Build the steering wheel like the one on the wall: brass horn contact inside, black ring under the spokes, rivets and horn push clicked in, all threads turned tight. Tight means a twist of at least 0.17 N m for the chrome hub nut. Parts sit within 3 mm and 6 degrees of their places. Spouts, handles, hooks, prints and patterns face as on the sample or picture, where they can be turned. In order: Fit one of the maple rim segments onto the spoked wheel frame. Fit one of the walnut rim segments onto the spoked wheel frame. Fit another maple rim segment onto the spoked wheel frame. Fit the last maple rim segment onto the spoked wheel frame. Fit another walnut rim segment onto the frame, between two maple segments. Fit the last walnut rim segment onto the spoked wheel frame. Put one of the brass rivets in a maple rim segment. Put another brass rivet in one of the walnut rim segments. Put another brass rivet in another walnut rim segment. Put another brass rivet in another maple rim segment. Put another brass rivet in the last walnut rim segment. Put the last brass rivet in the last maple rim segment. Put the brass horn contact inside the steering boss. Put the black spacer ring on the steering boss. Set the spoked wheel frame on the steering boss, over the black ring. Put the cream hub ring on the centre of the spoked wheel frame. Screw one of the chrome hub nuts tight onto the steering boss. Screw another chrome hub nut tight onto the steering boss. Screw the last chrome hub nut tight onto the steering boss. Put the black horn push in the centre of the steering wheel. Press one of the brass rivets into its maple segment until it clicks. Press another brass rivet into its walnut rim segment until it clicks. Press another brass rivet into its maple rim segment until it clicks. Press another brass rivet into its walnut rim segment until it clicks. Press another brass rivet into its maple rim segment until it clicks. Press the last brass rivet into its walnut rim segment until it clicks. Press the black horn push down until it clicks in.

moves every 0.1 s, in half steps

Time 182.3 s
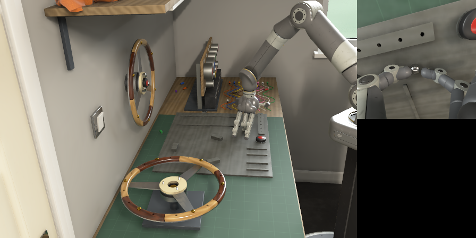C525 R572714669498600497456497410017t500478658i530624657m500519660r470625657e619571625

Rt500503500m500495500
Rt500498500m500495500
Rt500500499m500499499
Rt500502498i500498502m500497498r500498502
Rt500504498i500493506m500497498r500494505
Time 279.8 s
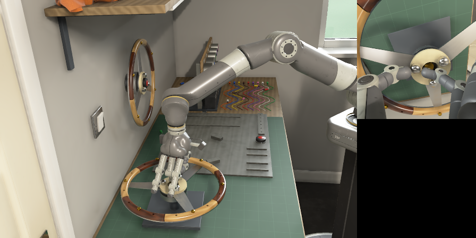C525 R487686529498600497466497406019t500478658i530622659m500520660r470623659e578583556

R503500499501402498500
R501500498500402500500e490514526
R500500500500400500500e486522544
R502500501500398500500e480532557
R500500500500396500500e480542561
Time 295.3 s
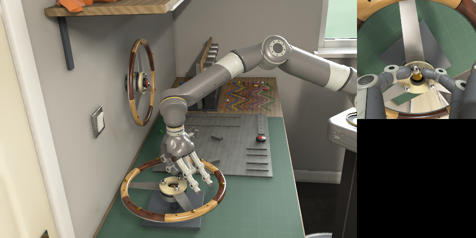C525 R488687529502600498574497433019t500477658i530622659m500520660r470624657e573592571

R498498499500442500500
R500500500
hold
hold
R500500500500508500500t500505500i500503498m500496500
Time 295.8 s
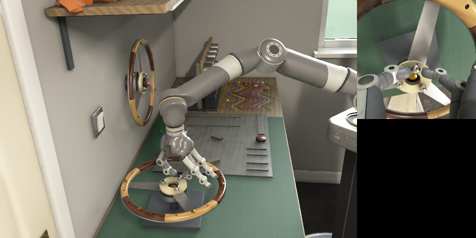C525 R488687529502600499589497454019t500477658i530622659m500520660r470624657e572595574

R500500500500516500500m500495500
R500500500500520500500t500505500m500495500
R501500498500526500500t500499499m500495500
R501500498500556500500t500503497i500500501m500494496r500499501e506480483
R501500498500586500500t500511493i500494505m500482489r500496503e513462458
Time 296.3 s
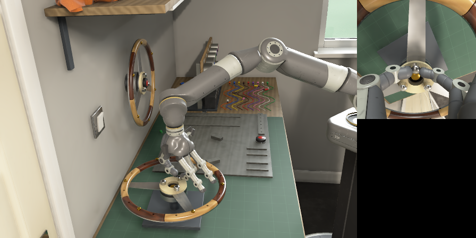C525 R488687529502600498571497430013t500479658i530625657m500515661r470624657e572593572

R500500500500598500500t500519489i500493506m500474481r500493506e518456442
R500498500500600500500t500520487i500490508m500471479r500493506
R500498500500600500500t500521487i500494505m500470479r500492506e511480472
R500498500499600502500i500496503m500469478r500492506
R500498500499598502500i500498501r500492506
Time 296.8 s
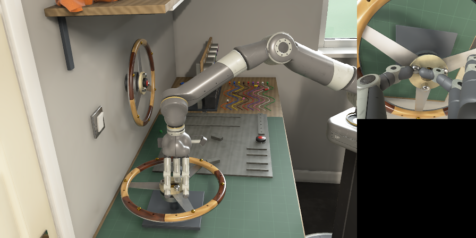C525 R487687529499600497484497401011t500481659i530611668m500515661r470613666e576585561

R500500500500598500500i500498501r500492505
R500500500500598500500t500521486i500498501r500493504
R500500500500598500500i500495503r500497502
R500500500500598500500i500494503r500495503
R500500500499600502500
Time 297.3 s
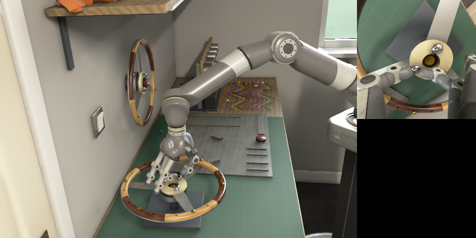C525 R487687530498600499410497456011t500481659i530605672m500515661r470605672e578583555

R500500500499602502500i500495502m500469477r500497501
R500500500500602500500i500495503r500498501
R500500500500604500500i500494503r500498501
R500500500500600500500i500495502r500496502
R500500500502590501500e501504479
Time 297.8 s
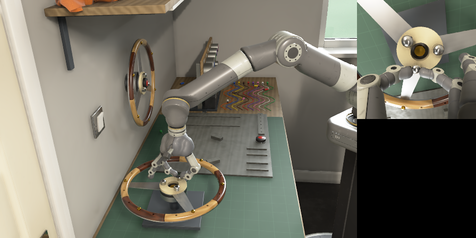C525 R487687530498600501414497551011t500481659i530596676m500515661r470600674e579582547

R500500500502582501500
R500500500500580500500
R500500500500580500500
R500500500502580501500i500499500r500498500
R500500500502580501500
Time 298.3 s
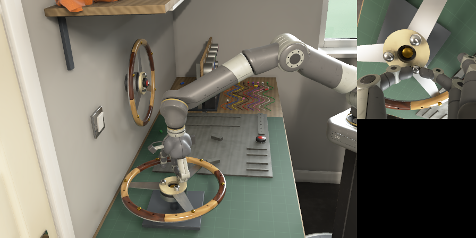C525 R487687530499600503476497597011t500481659i530595676m500515661r470597676e580584541

R500500500500580500500r500498501
R500500500500580500500
R500500500502580501500
R500500500502580501500
R500500500500580500500
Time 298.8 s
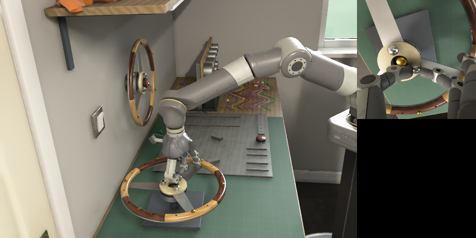C525 R488687530501600503550497586011t500481659i530594676m500515661r470595676e580586535

R500500500500580500500
R500500500500580500500
R500500500500580500500
R500500500500580500500e501506489
R500500500500582500500
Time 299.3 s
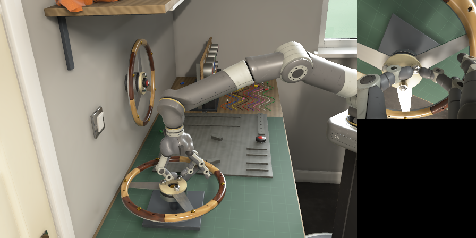C525 R488687530503600501596497528012t500481659i530594676m500516661r470595676e580588531

R501500498500582500500
R501500498500572500500
R500500500502540501500t500521486m500468475r500499500
R502500501501512498500
hold
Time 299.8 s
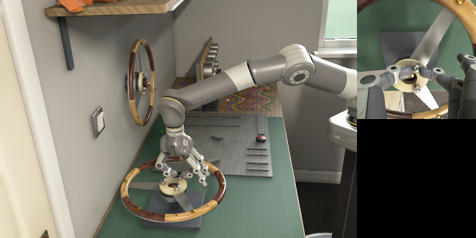C525 R488687529502600499598498479012t500481659i530594676m500516661r470594677e581590528

R500500500500500500500
hold
hold
R500500500500492500500t500514491m500477485
R502500501500484500500t500503498m500494497
